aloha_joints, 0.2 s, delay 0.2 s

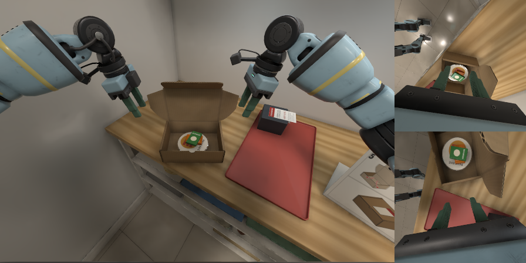R joints 108 29 -62 80 89 -105 -39, 571 -155 213, -1 21 -98, 100 1 -1, 46. L joints 118 37 -79 82 -80 95 -44, 572 192 211, 1 -22 -98, 100 -1 1, 46. Torso joints 431. Base. Head 0 45. Camera 182 0 493, 71 0 -71, 0 -100 0
[2.059, 0.641, -1.376, 1.425, -1.402, 1.650, -0.763, 0.42, 1.887, 0.501, -1.081, 1.397, 1.546, -1.831, -0.689, 0.42, 0.431, 0.000, 0.000, 0.000, 0.001, 0.785]

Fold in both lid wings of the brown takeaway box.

[2.113, 0.518, -1.378, 1.112, -1.426, 1.691, -0.931, 0.42, 2.032, 0.414, -1.196, 1.070, 1.578, -1.795, -0.896, 0.42, 0.430, 0.000, 0.000, 0.000, 0.001, 0.785]
